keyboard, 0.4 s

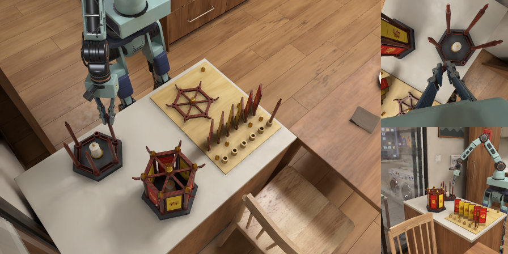R -256 983 631, -1 97 -24, -100 0 6, 13. Base. Camera 1190, 4 85 52, 100 -4 0

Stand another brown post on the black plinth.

> f10 x5
